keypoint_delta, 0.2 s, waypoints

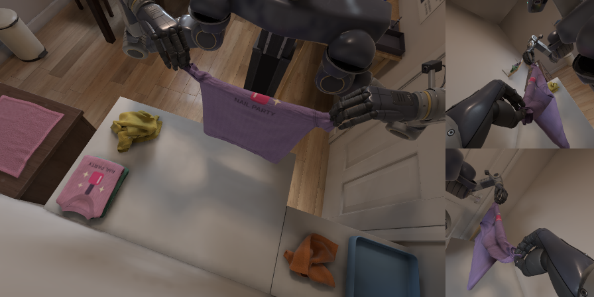R -79 410 435, 32 87 -37, 57 -49 -65, 1, tips 15 43 122, 21 59 125, 4 58 124, -12 55 122, -27 58 110. L 312 404 282, -50 87 6, 86 50 -11, 1, tips 15 -40 123, 21 -57 125, 4 -57 125, -12 -51 122, -28 -53 109. Base. Camera 1615, 7 91 41, 100 -7 0

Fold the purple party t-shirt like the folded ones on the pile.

R527568540492510526490518533t501503499i500495499m500500499r500500500l500501500 L514567557523509504529517505t501493498i500506498m500502499r499499500l500499500 B500500500
